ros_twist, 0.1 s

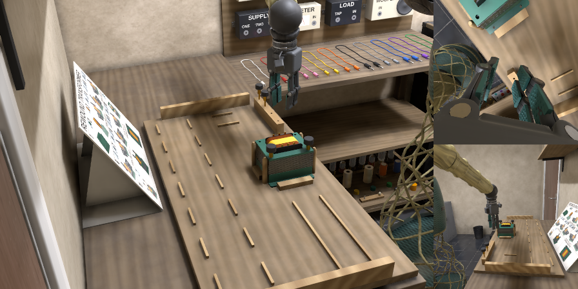R 604 -232 151, 1 1 -100, 43 -90 -1, 36. Camera 1353 738 728, -41 -76 -51, -86 50 -5

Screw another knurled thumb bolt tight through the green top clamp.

twist: {linear: {x: -0.064, y: -0.211, z: -0.010}, angular: {x: 0.03, y: 0.00, z: 1.36}}
gripper: {position: 0.036}
